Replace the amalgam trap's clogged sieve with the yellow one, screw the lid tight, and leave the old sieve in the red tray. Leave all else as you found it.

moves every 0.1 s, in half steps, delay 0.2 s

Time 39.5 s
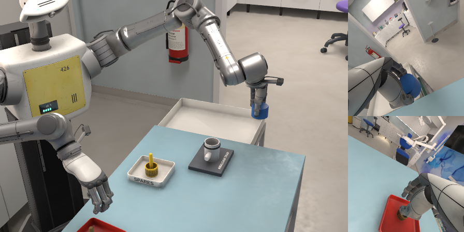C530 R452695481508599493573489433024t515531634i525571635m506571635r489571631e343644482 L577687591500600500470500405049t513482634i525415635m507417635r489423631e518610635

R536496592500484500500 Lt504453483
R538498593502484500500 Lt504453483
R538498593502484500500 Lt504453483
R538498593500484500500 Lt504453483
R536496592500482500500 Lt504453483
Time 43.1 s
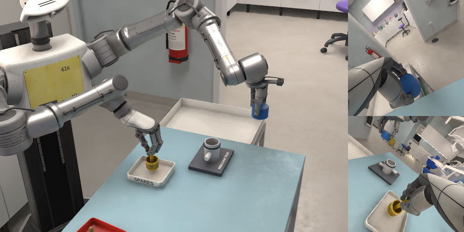C530 R482699549510599497594490468004t517540634i525559635m506562636r489556631e394645495 L577687591500600500470500405049t513482634i525415635m507417635r489423631e518610635

R587466530500494500500t500508498i499496499 Lt503453483
R593472530500494498500t500509497i499496498m500495498 Lt503453483
R593474530498494496500t500510497i499495498e564506557 Lt503453483
R591476532498494496500t500510497 Lt503453483
R591476532500494498500t500510497 Lt503453483
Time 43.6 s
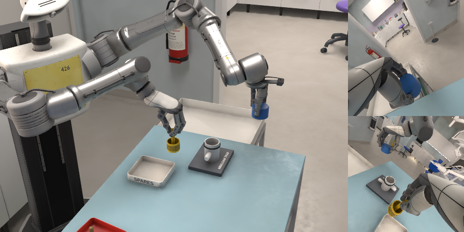C530 R503685556509600498596491472003t517540634i525558635m507561635r489555631e408638507 L577687591500600500470500405049t513482634i525415635m507417635r489423631e518610635

R587480530500494498500t500510497 Lt503453483
R581490529t500510497 Lt503453483
R564502523500496496500t500510497 Lt503453483
R537514512t500510497 Lt503453483
R514518503t500510497 Lt503453483
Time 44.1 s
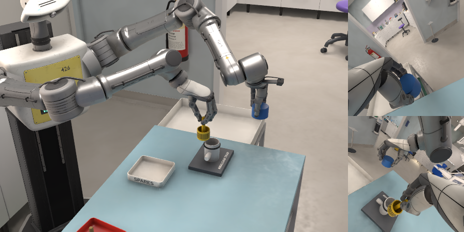C530 R528680565508600498597491477003t517541634i525558635m507561635r489555631e425638526 L577687591500600500470500405049t513482634i525415635m507417635r489423631e518610635

R500512500t500510497m499494498 Lt503453483
Rt500510497 Lt503453483
Rt500510496m500494497 Lt503453483
Rt500509497 Lt503453483
Rt500509497 Lt503453483
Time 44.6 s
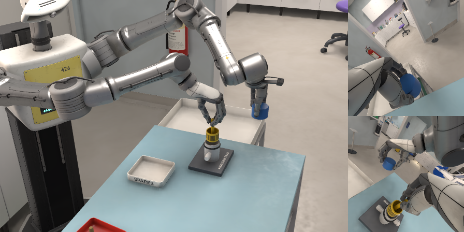C530 R534683566510600498597490478002t517541634i525558635m506561635r489555631e428640530 L577687591500600500470500405049t513482634i525415635m507417635r489423631e517610635

Rt500510497 Lt503453483
R496502496t500510497 Lt502453483
R495506493t500510497i499497499 Lt502453483
R494510495t500510497 Lt502453483
R496514500t500510497 Lt502453483
